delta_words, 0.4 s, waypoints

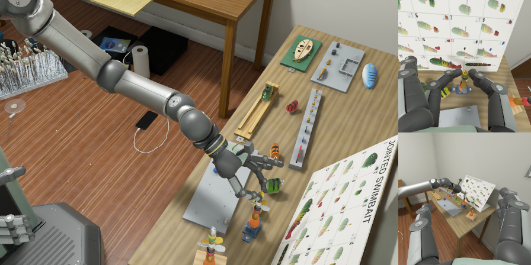R -310 661 416, 93 7 36, 37 -16 -92, 126, tips 0 -75 145, 23 74 147, 0 74 147, -23 74 147. L 176 886 591, 71 55 -44, -53 0 -85, 11, tips 0 17 146, 23 -91 138, 0 -12 147, -23 -96 135. Base. Camera 1075, 2 75 66, 100 -3 0

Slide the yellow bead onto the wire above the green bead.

R right 0 tipaway 0 L right 0 tipaway 0 open 6t500504500i500500500m500496500r500500500 B500500500
